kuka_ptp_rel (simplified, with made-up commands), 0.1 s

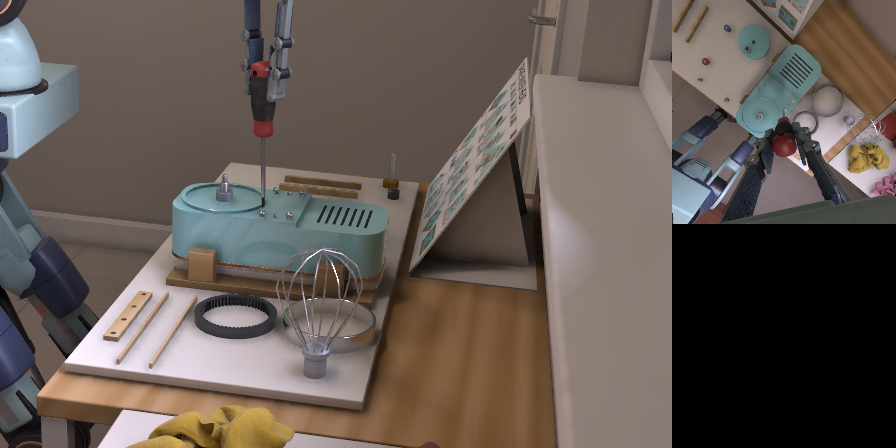R joints -16 17 -39 104 12 64 99, 455 -132 1031, -1 0 -100, 80 -60 0, 31. Torso joints 329. Base. Camera 685 -1514 1366, -8 93 -35, 99 11 6

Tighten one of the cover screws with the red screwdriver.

PTP_REL {A1 1.61, A2 -0.22, A3 2.08, A4 -0.12, A5 -0.79, A6 -0.09, A7 -10.64}
GRIP(21.6)
